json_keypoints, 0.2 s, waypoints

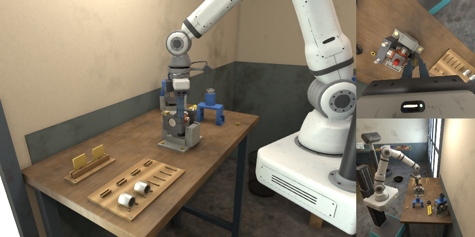R 377 325 132, 0 0 -100, -88 47 0, 16. Base. Camera -253 770 407, 77 -53 -36, -57 -82 -2
{"arm": {"points": [377.4, 325.1, 252.2, 393.0, 316.6, 132.2, 361.3, 333.7, 132.3]}, "base": [0.0, 0.0, 0.000]}

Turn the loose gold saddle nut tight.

{"arm": {"points": [377.1, 326.1, 252.0, 399.4, 314.2, 132.0, 354.3, 338.0, 132.1]}, "base": [0.1, 0.0, 0.000]}
